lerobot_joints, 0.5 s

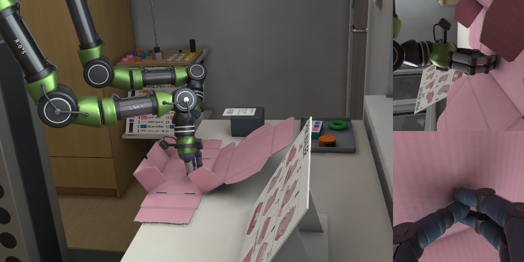R joints -27 11 79 -19 -96 -62, 497 -2 736, 7 35 -93, 0 94 35, 0, tips 0 2 141, 12 5 144, -12 4 145. L joints 22 1 86 40 -100 -112, 438 156 836, 0 -99 -15, 8 15 -99, 126, tips 0 76 146, 12 -74 146, -12 -74 147. Torso joints 627. Base. Camera 831 -1297 1390, -22 90 -36, 97 21 -8
{"right_j1.pos": -27.1, "right_j2.pos": 11.1, "right_j3.pos": 78.6, "right_j4.pos": -18.6, "right_j5.pos": -95.5, "right_j6.pos": -62.0, "right_grip.pos": 0, "right_thumb_x.pos": 0.0, "right_thumb_y.pos": 2.1, "right_thumb_z.pos": 141.1, "right_index_x.pos": 11.5, "right_index_y.pos": 5.4, "right_index_z.pos": 144.0, "right_middle_x.pos": -11.5, "right_middle_y.pos": 3.9, "right_middle_z.pos": 145.0, "left_j1.pos": 22.2, "left_j2.pos": 0.9, "left_j3.pos": 86.0, "left_j4.pos": 39.8, "left_j5.pos": -99.7, "left_j6.pos": -112.3, "left_grip.pos": 100, "left_thumb_x.pos": 0.0, "left_thumb_y.pos": 75.7, "left_thumb_z.pos": 145.7, "left_index_x.pos": 11.5, "left_index_y.pos": -73.8, "left_index_z.pos": 146.5, "left_middle_x.pos": -11.5, "left_middle_y.pos": -74.1, "left_middle_z.pos": 146.9, "t1.pos": 627.2, "forward.pos": 0.0, "left.pos": 0.0, "turn_left.pos": 0.0}

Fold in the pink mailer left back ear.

{"right_j1.pos": -27.2, "right_j2.pos": 11.1, "right_j3.pos": 77.2, "right_j4.pos": -19.1, "right_j5.pos": -94.6, "right_j6.pos": -61.5, "right_grip.pos": 0, "right_thumb_x.pos": 0.0, "right_thumb_y.pos": 8.9, "right_thumb_z.pos": 137.1, "right_index_x.pos": 11.5, "right_index_y.pos": -3.9, "right_index_z.pos": 141.5, "right_middle_x.pos": -11.5, "right_middle_y.pos": -5.3, "right_middle_z.pos": 141.5, "left_j1.pos": 21.9, "left_j2.pos": 14.0, "left_j3.pos": 71.0, "left_j4.pos": 35.1, "left_j5.pos": -84.6, "left_j6.pos": -124.4, "left_grip.pos": 100, "left_thumb_x.pos": 0.0, "left_thumb_y.pos": 75.4, "left_thumb_z.pos": 145.9, "left_index_x.pos": 11.5, "left_index_y.pos": -73.8, "left_index_z.pos": 146.4, "left_middle_x.pos": -11.5, "left_middle_y.pos": -73.8, "left_middle_z.pos": 146.6, "t1.pos": 626.5, "forward.pos": 0.0, "left.pos": 0.0, "turn_left.pos": 0.0}
